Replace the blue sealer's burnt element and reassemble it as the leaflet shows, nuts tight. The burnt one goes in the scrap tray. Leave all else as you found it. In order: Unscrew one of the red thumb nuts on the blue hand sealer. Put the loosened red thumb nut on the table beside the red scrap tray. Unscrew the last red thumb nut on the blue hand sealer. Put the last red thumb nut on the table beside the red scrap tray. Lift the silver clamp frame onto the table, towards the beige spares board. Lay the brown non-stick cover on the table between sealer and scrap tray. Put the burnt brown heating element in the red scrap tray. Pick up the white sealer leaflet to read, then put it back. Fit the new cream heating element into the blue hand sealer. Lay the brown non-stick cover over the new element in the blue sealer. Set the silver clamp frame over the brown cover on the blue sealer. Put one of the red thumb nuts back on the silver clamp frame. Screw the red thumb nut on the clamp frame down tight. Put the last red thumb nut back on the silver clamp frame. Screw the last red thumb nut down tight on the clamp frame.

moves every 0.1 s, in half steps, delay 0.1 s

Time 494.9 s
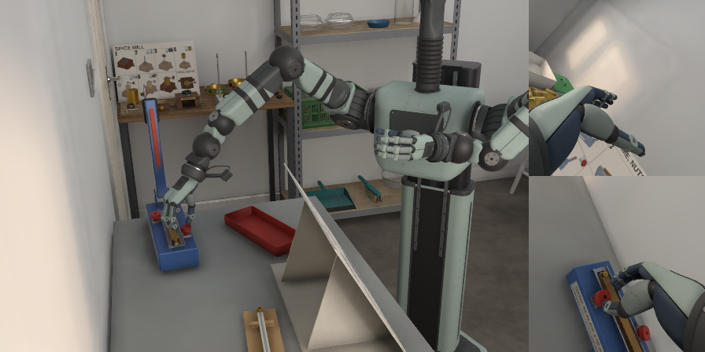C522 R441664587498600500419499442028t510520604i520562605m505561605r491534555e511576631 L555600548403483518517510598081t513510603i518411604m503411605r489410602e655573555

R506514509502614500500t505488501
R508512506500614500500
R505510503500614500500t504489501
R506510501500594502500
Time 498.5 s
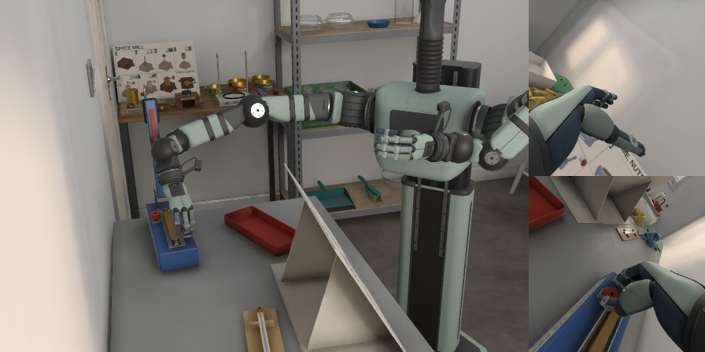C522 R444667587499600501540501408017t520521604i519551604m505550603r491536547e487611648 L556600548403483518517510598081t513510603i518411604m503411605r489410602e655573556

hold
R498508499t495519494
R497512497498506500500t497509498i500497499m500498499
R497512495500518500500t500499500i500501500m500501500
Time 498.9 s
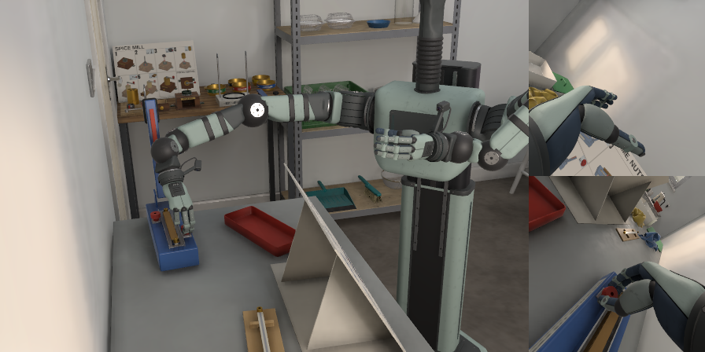C522 R444667587499600500539501408017t520521604i519551604m505550603r491536547e487611648 L555600549403483518517510598081t513510603i518411604m503411605r489410602e655573556

R499512494500534500500
R501508496500552500500
R500502502500568500500t499503499i500501500m500503501e542406461
R499500504500578500500t499503499i500503500m500505502
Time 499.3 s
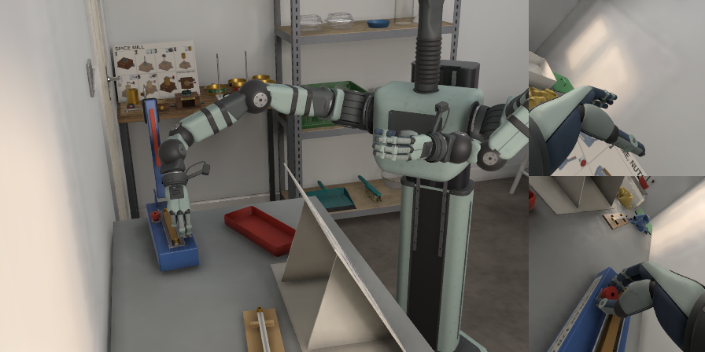C522 R443669585499600500512500401023t520515605i519552604m505549601r491536547e490600646 L555600548403483518517510598081t513510603i518411604m503411605r489410602e655573556

R499498504500592500500t499501499i500506500m500511503r500499501
R501498506500604500500t497501500i500507501m500513504r500499504
R502496508500610502500t494502500m500514504r500498505
R500498508502612501500i500507501m500510503r500499505
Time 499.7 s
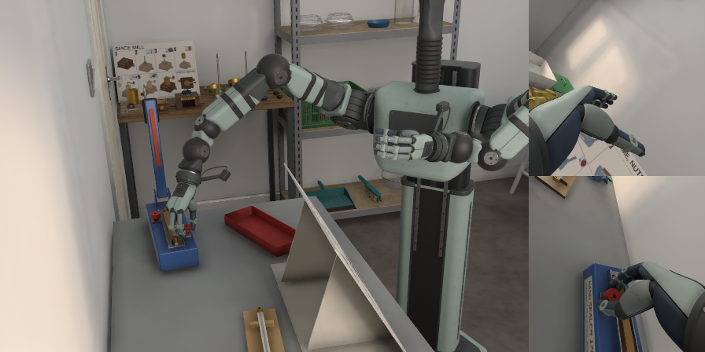C522 R444668586500600499448499415029t517515604i520556604m505558604r491535550e502582637 L555600548403483518517510598081t513510603i518411604m503411605r489410602e655573556

R496500509502614501500t497502500i500508501m500508502r500500504
R498502509500612500500t499501500i500502500r500500503
R500500508500612500500m500504502
R500500508502614500500
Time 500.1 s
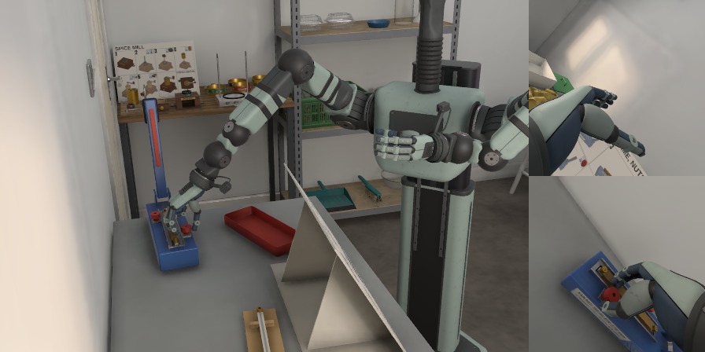C522 R443668587499600499402499479035t513517604i520562605m505566605r492534555e516577626 L555600548403483518517509598081t513510603i518411604m503411605r489410602e655573556

R501498506502614501500m500499501
R503498503500604502500m500498500
R502498501500568502500m500496499
R503500503m500496499
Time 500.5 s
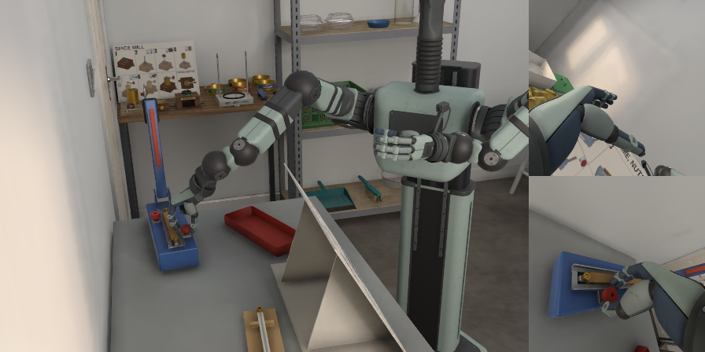C522 R444667587499600500415499552034t513517604i520562605m506566607r492534555e519589615 L555600548403483518517509598081t513510603i518411604m503411605r489410602e655573556

R503498505500504500500m500496499
hold
Rt500501500i500499500m500498499
Rt500504500i500496500m500495500
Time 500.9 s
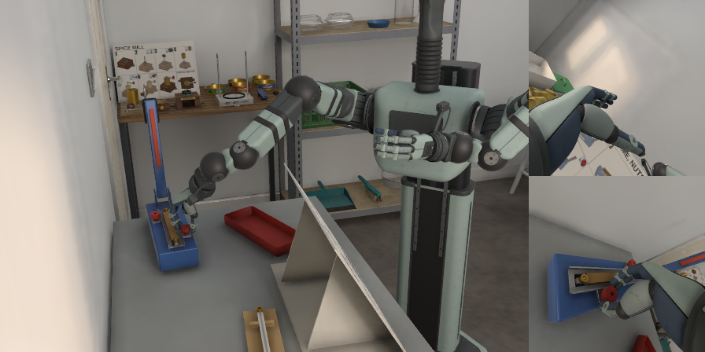C522 R444667588499600500418499557032t513517604i520562605m505562605r492534555e519592614 L555600548403483518517510598081t513510603i518411604m503411605r489410602e655573556

R500500502500498500500m500495500
R502498501500496500500t499504500i500496500m500495500
R503496503500494500500t500499500i500496500m500496500
R503498505500482500500i500496500
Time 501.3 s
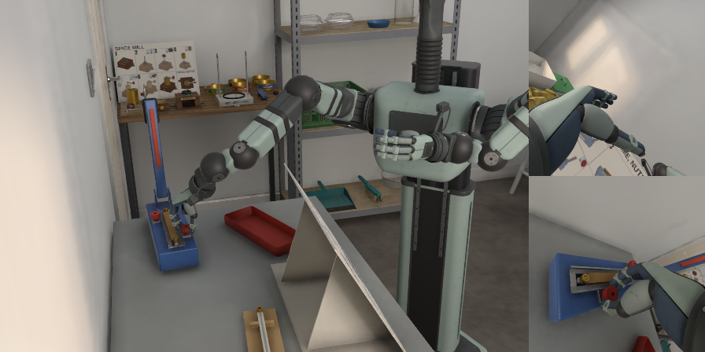C522 R444667587499600500417499555024t513520605i520557605m505556605r492534555e519591614 L555600548403483518517510598081t513510603i518411604m503411605r489410602e655573556

R503498503500464500500t500506499i500499500m500498499
R502500501500434500500t501517496i499495498m499494497r500500498e504454524
R502500500500406498500t502524493i499491497m499490496
R500502500500394498500i499490497r500500497
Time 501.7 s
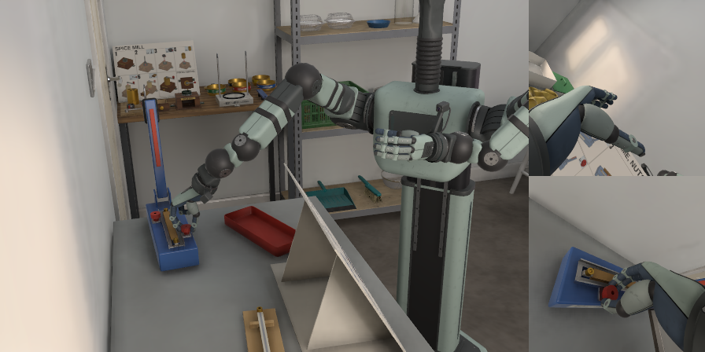C522 R444667587499600501403498522019t513523604i519555605m505553604r492534554e520584617 L555600548403483518517510598081t513510603i518411604m503411605r489410602e655573556

R500502500498390499500t501520493i499489496m500490496
R500504498498390500500i499489497r500500498
R499504496500390500500r500500498
R501504496500390500500t500518494i498491497m500492497r500500498
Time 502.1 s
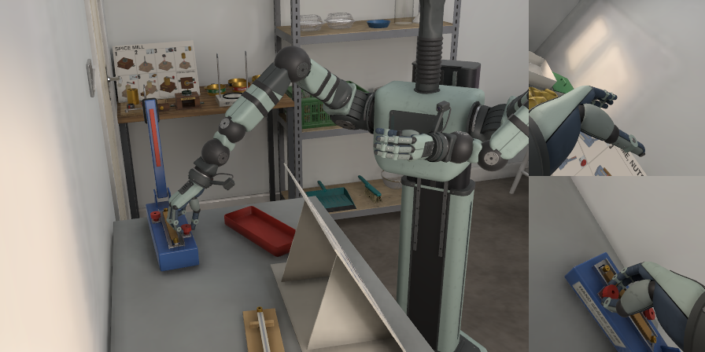C522 R443667587498600500416499446018t514523604i520554605m505553604r492534551e514576629 L555600548403483519517510598081t513510603i518411604m503411605r489410602e655573556

R501506494500388498500t500521493i498491497m500491497r500500498
R501508494500388498500t501522493m500492497r500501498
R501508494500390500500r500501498
R501510494500412500500i499493498m500494498
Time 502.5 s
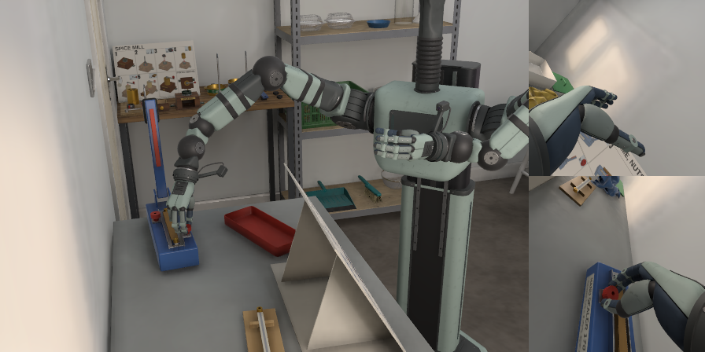C522 R443668587499600500480500402018t513521604i519553604m504551604r492534549e499584640 L555600549403483519517510598081t513510603i518411604m503411605r489410602e655573556

R501510496502434500500e451592534
R502508493502446500500t500524492m500496499r500501499e463592527
R501508494500450502500e471598515
R499508496500462502500
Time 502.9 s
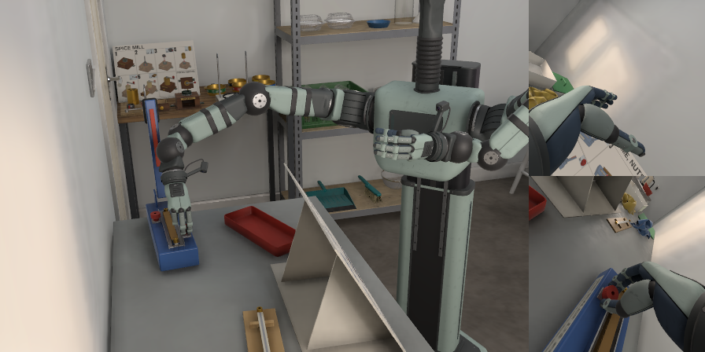C522 R443668587499600500528500404018t514520605i519552604m504549603r492535547e489602648 L555600549403483519517510598081t513510603i518411604m503411605r489410602e655573556

hold
R503504497m501499500r500501500
Rt500519494i499494498m501503502
hold
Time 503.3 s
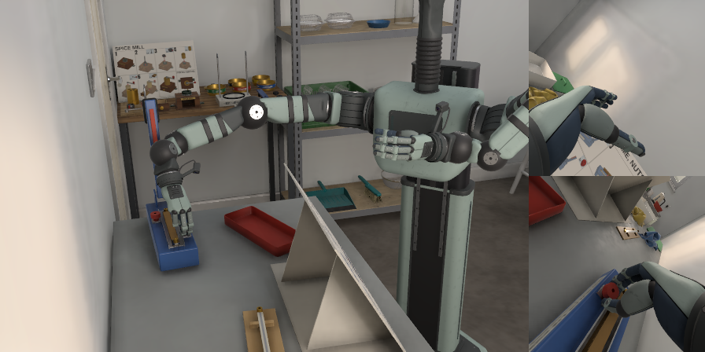C522 R442669587498600500540500408015t513522604i520553604m505547602r491536547e487612648 L555600548403483518517510598081t513510603i518411604m503411605r489410602e655573556

R504498501500500500500i499493498
Rt499519494
hold
hold
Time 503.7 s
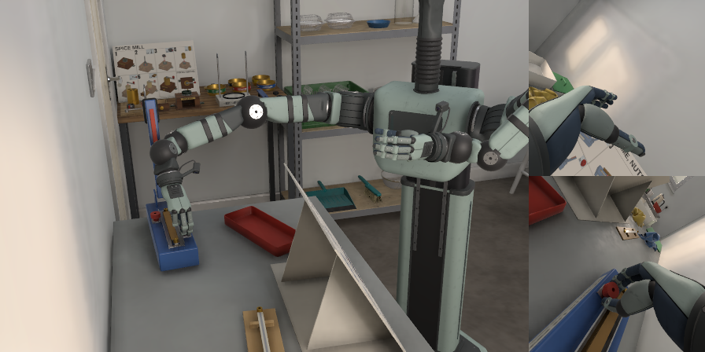C522 R442669587498600499540500408015t513523604i520554605m505548602r491537547e487612649 L555600548403483518517510598081t513510603i518411604m503411605r489410602e655573556

R505500497502502500500t499511497i499495498m500501501
R507502494503506497500t500502500i500499500m500500501
R508504492503520497500t500499500i500501500m500501500
R508504492501534498500
R507502496501552498500t500501499i500502500m500503501
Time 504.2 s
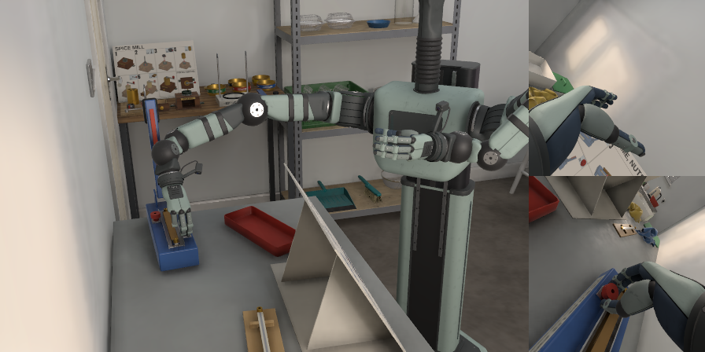C522 R443669586498600499532500405019t513519605i520554605m505546601r491537547e487610648 L555600549403483518517510598081t513510603i518411604m503411605r489410602e655573556

R506500501501566498500i500502500m500504502e543406463
R503498503502576500500t503501499i500504500m500509502
R503496505502590500500t504501500i500505500m500514504r500498503
R503496505502604500500m501516505r500499504
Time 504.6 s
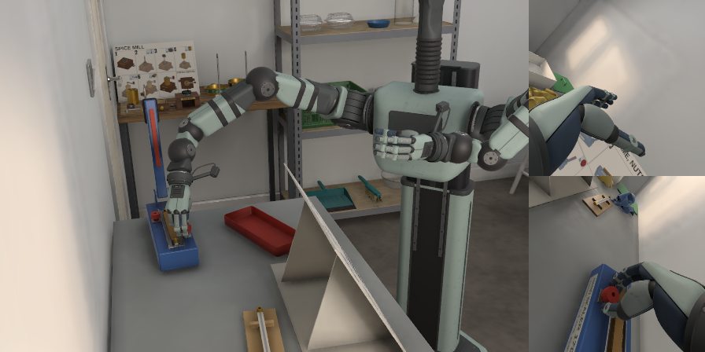C522 R443669586499600499485499401026t511516604i520558605m505550601r491536547e495591642 L555600548403483518517510598081t513510603i518411604m503411605r489410602e655573556

R503496505502612500500t504502500m501516505r500499504
R499498506502614501500t502503500i500504501r500499505
R496500507502614501500t500501500i500504501m500508502
R498502509502614500500t499500500r500499503e562508432
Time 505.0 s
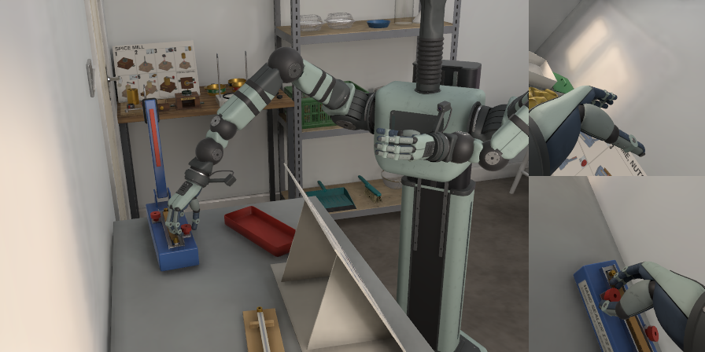C522 R444668586499600500419499441033t514518604i520561605m506564605r492534553e509577633 L556600548403483518517510598081t513510603i518411604m503411605r489410602e655573556

R500502508502614500500t498500500m499503501
R502500508502614501500m499501501
R501500506500614502500t499500500i500499500m499499501
R501498506500610502500m499497500
